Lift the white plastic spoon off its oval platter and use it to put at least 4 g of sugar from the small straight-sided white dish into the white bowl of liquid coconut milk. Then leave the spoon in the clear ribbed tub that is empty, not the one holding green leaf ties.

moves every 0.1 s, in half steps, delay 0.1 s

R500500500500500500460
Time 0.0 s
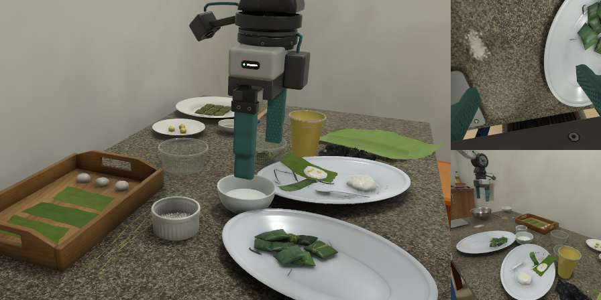C521 R512553371500600500535500594110

R507504510500500502460
R516508525500500502460
R533516550498502504500
R547526575498502506500
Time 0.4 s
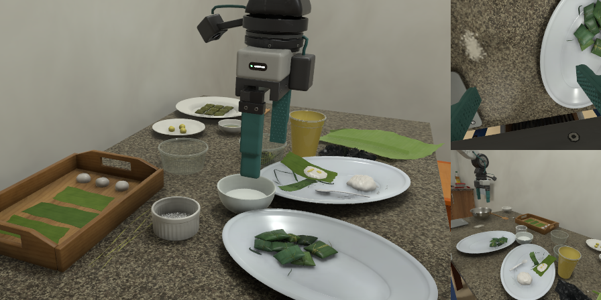C521 R514554375499600499535501594105

R559532590498502508460
R562534596498502508474
R564536600498502508500
R564536600498502508500
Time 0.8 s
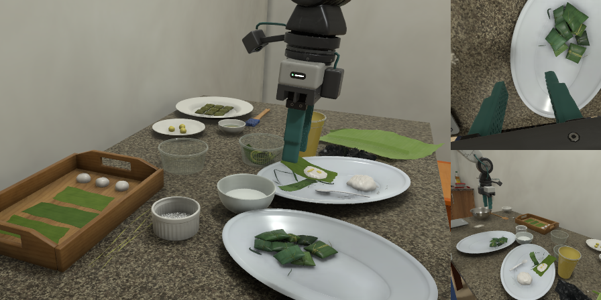C521 R527561395493600496537506593044

R564534600498502508500
R564534600498500506500
R566536600500500506500
R564536600500502508500
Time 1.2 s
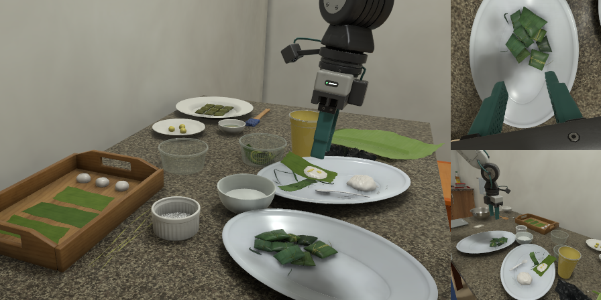C521 R541569417487599493537511592044

R564536600498502508500
R564536602498502508500
R564536600498500508500
R564536600498500508500
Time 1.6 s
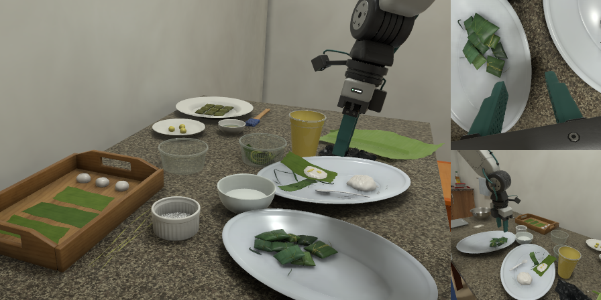C521 R556577439479597491537516591044

R562536600498502506500
R562538600498502506500
R557546588498500508500
R548560567498500506500
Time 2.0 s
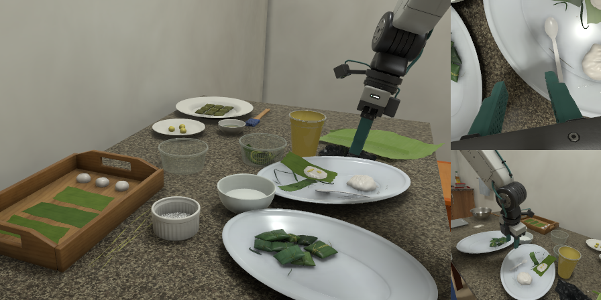C521 R570585461474596489537521591044

R530560536
R511552509
R502532494502500500500
R500514496
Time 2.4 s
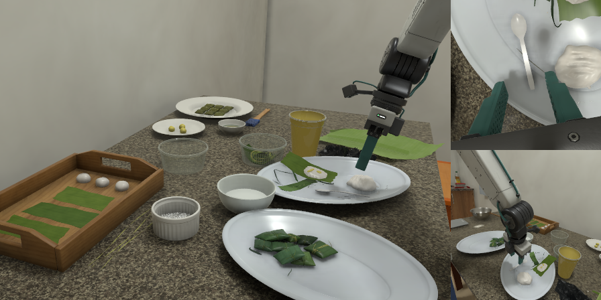C521 R575597467472595488536522591044

hold
hold
R498502500500500500479
R498514496
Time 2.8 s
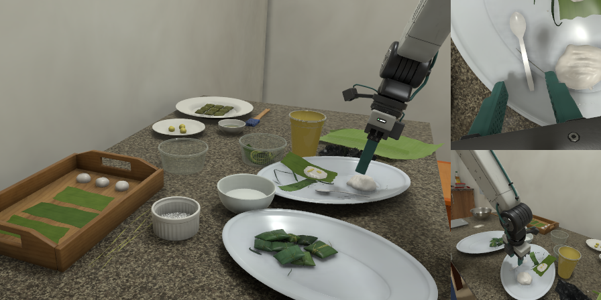C521 R575598467472595488536522591044

R500528494
R500540492
R501544490
R500536492
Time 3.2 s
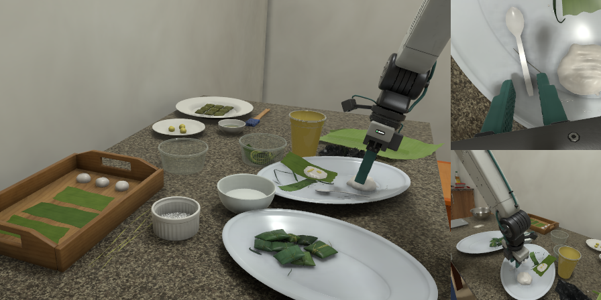C521 R575605466472595488536522591023

R500524494
R500516496
R500514496
hold
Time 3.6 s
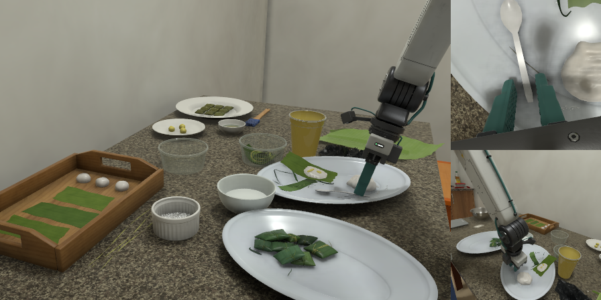C521 R575611464472595488536522591023

hold
hold
hold
R500500500500502502497
hold
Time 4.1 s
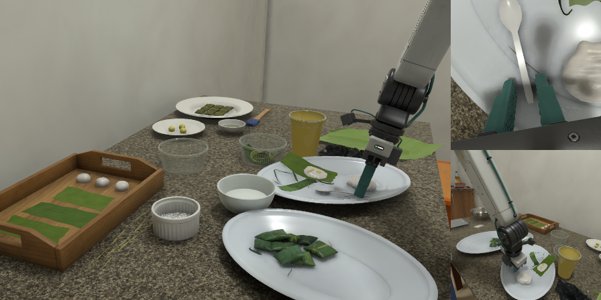C521 R575611464472595488536522591023

R500500500500500500500
hold
R500500500500500500497
hold
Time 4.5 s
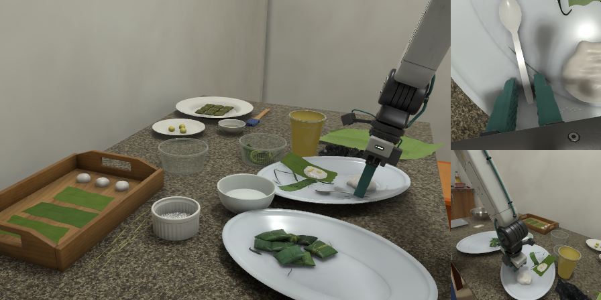C521 R575611464471595488536522590017

R500500500500500500497
hold
R500498500500500500497
hold
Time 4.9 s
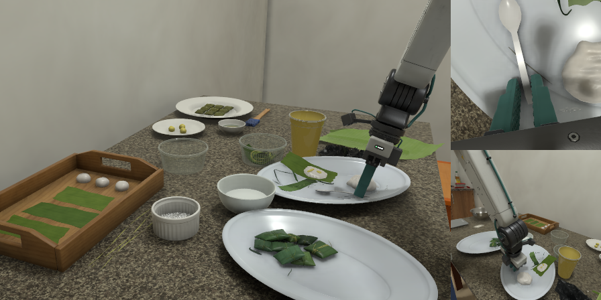C521 R575611464471595488536522590011

R500500500500500500497
hold
R500500500500500500497
hold
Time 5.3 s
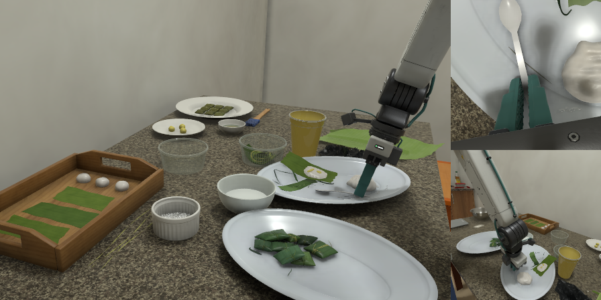C521 R575611464471595488536522590007

R500498500
R500482500
R496460498500500498500
R481440485500506492500
R462428470499512486500
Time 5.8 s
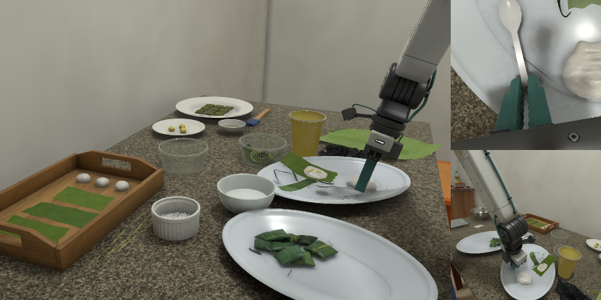C521 R575607464471595488537522590007

R444424458497518480500
R431430452497522476500
R421436447496522474500
R419442447492524471500
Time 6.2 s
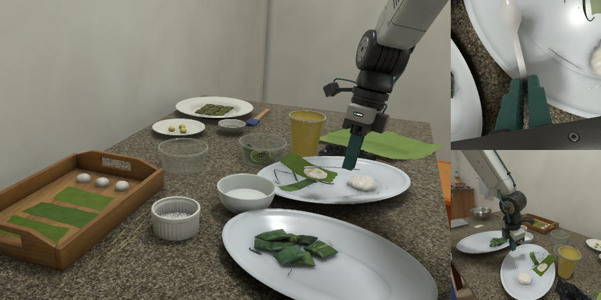C521 R563591456484598490551516585007

R413450447490526471500
R407460446488526473500
R403470446484528475500
R399478448482530475500
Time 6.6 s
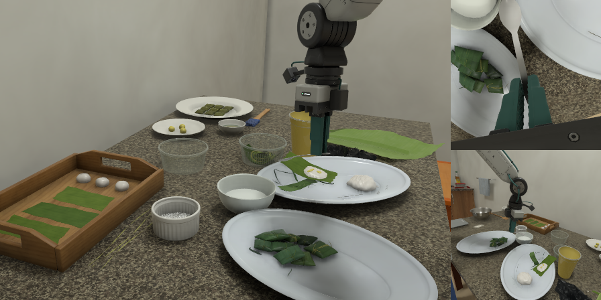C521 R544580444504599485568509573007

R397482450480530475500
R395484451477528477500
R391486455475528478500
R388488457473530480500
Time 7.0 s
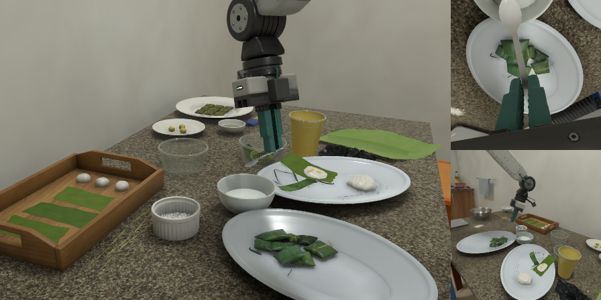C521 R521575432518593468583502555007

R388492459469532482500
R386498461469530484500
R394516463471528488500
R406530466474526492500
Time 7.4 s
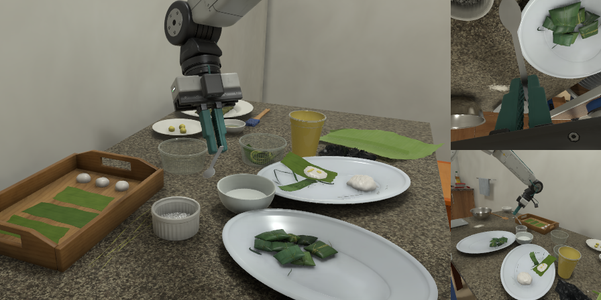C521 R496573423522581446594498535007

R431530478482522497500
R455524485488514501500
R478514495494508502500
hold
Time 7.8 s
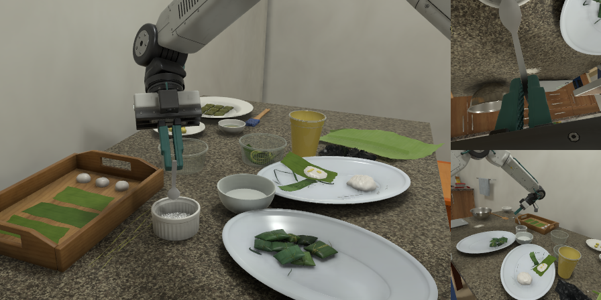C521 R480578417516572432598498521007

hold
hold
R500518502
R500536502
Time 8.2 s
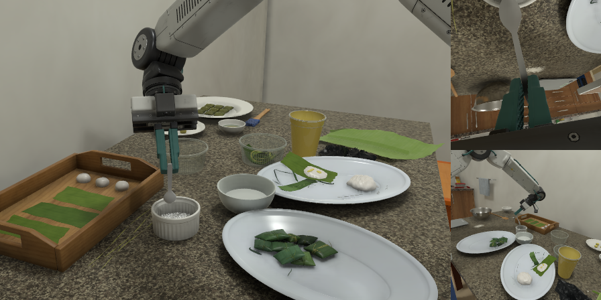C521 R479579417515571431598498520007

R500546500
R500548500
R500540502
R500526502502500502500
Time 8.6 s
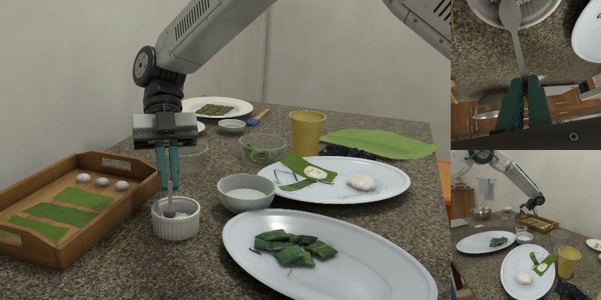C521 R479588417515571431598498520007

R500518498512500503500
R500516492526500504500
R502516492532500506500
R502516496534500506500
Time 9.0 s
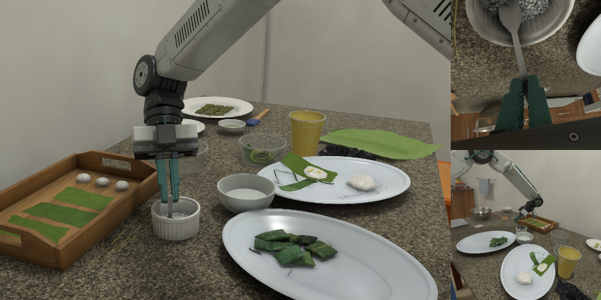C521 R479593417514578438598498519007

R500516500532500506500
R500516502530500506500
R502518508528500504500
R501516510524500503500
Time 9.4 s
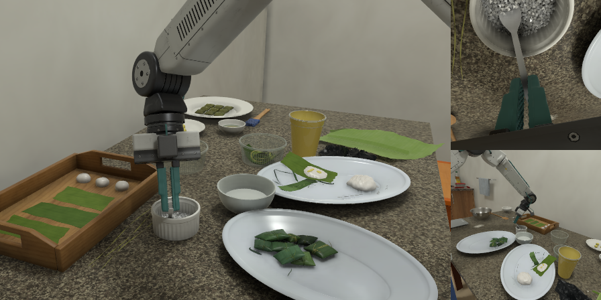C521 R480597417510591459598498519007

R499514510520500503500
R499508512516500503500
R501508510512500503500
R502508508512500503500
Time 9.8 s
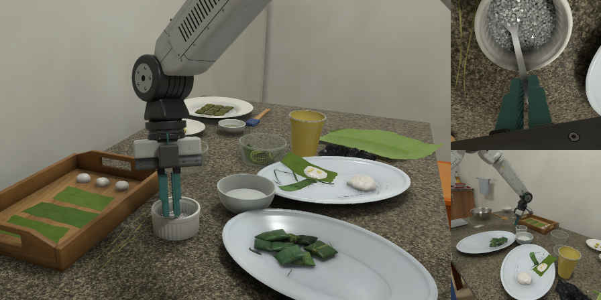C521 R480600419508596473598497519007

R502504502512500501500
R502500498512500501500
R500498496516500503500
R500500494520500503500
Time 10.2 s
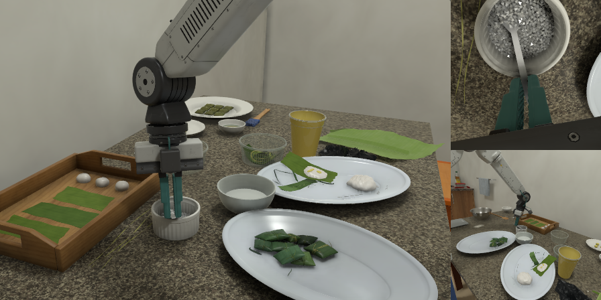C521 R480602420506598482598497518007

R500500492522500503500
R500500492524500503500
R502502492528500504500
R502504494532500506500
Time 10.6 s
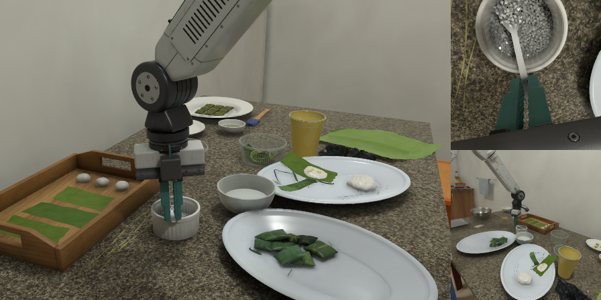C521 R480602418504600498598497518007

R502506496534500506500
R500504496534500506500
R500494492528500506500
R505484490522500503500
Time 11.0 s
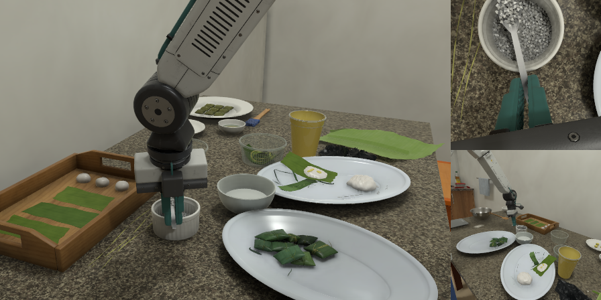C521 R480603417499597523598497517007

R507478490516500503500
R505480490512500503500
R502488494
R500496498502500500500
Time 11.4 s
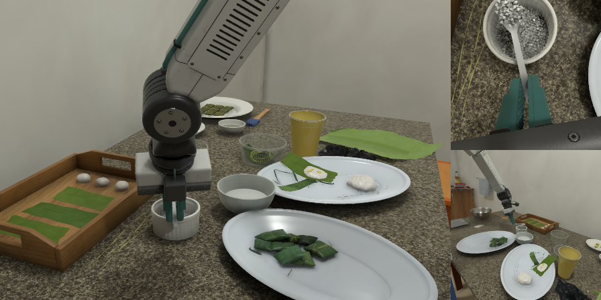C521 R481599415497593536599497517007

hold
hold
hold
hold
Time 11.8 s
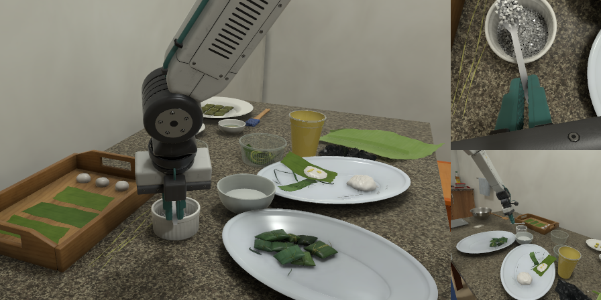C521 R481598415496593537599497517007

R516500507500504498500
R531500516500506498500
R549498525500508500500
R562496532498510500500
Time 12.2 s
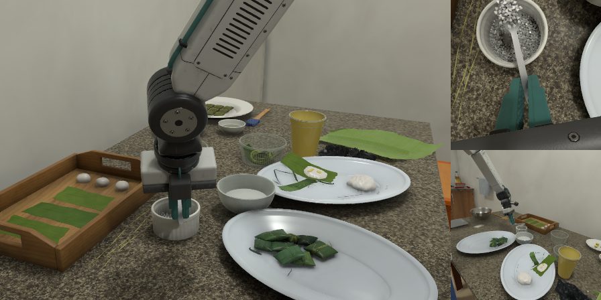C521 R485598416498593537599496514007

R572496539498512500500
R574498539498514500500
R570496538498512500500
R566494536494512500500
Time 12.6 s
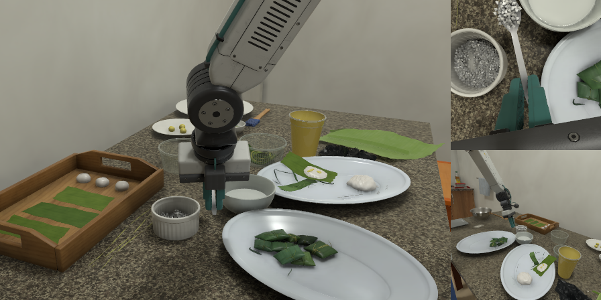C521 R500598424501594535600497506007

R550488527480512499500
R531478516464510498500
R515474511454508499500
R507472508450506503500
